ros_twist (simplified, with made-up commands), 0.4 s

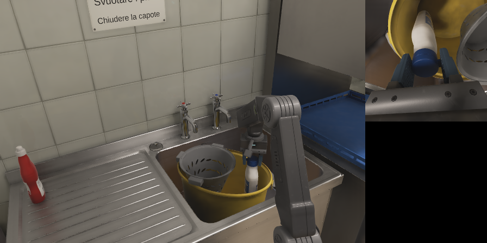R 399 -173 359, -2 1 -100, 61 79 0, 46. Camera -319 418 1038, 81 -35 -48, -42 -91 -5

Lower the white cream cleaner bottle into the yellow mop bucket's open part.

twist: {linear: {x: -0.001, y: 0.000, z: -0.214}, angular: {x: 0.00, y: 0.00, z: 0.00}}
gripper: {position: 0.042}
